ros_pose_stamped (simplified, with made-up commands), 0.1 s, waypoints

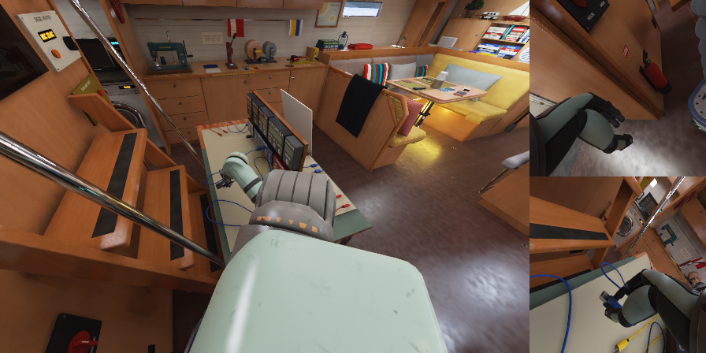R 301 -549 913, -4 -5 -100, 78 -62 0, 4, tips 13 28 104, 13 51 104, 6 38 53. L 133 340 610, 0 -1 -100, -98 17 0, 22, tips 12 -22 104, 18 -57 105, 4 -57 105. Base. Head -75 44. Camera 27 -80 1486, 16 -69 -71, -97 -26 3
right_pose: {position: {x: 0.3012, y: -0.5490, z: 0.9128}, orientation: {x: 0.900, y: 0.435, z: -0.027, w: 0.015}}
right_gripper: {position: 0.0040}
right_thumb: {thumb_x: 0.0127, thumb_y: 0.0279, thumb_z: 0.1036}
right_index: {index_x: 0.0134, index_y: 0.0510, index_z: 0.1045}
right_middle: {middle_x: 0.0055, middle_y: 0.0379, middle_z: 0.0526}
left_pose: {position: {x: 0.1331, y: 0.3405, z: 0.6097}, orientation: {x: 0.643, y: -0.766, z: 0.003, w: 0.001}}
left_gripper: {position: 0.0224}
left_thumb: {thumb_x: 0.0123, thumb_y: -0.0218, thumb_z: 0.1042}
left_index: {index_x: 0.0177, index_y: -0.0568, index_z: 0.1051}
left_middle: {middle_x: 0.0035, middle_y: -0.0569, middle_z: 0.1055}
base: {forward: 0.0000, left: 0.0000, turn_left: 0.000}
head: {pan: -1.310, tilt: 0.776}

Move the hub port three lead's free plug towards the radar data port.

right_pose: {position: {x: 0.3024, y: -0.5505, z: 0.9336}, orientation: {x: 0.799, y: 0.601, z: -0.020, w: 0.016}}
right_gripper: {position: 0.0000}
right_thumb: {thumb_x: 0.0141, thumb_y: 0.0402, thumb_z: 0.0993}
right_index: {index_x: 0.0153, index_y: 0.0388, index_z: 0.1000}
right_middle: {middle_x: 0.0055, middle_y: 0.0379, middle_z: 0.0525}
left_pose: {position: {x: 0.1335, y: 0.3410, z: 0.6094}, orientation: {x: 0.643, y: -0.766, z: -0.002, w: -0.002}}
left_gripper: {position: 0.0229}
left_thumb: {thumb_x: 0.0124, thumb_y: -0.0217, thumb_z: 0.1042}
left_index: {index_x: 0.0177, index_y: -0.0576, index_z: 0.1053}
base: {forward: 0.0000, left: 0.0002, turn_left: 0.000}
head: {pan: -1.303, tilt: 0.777}
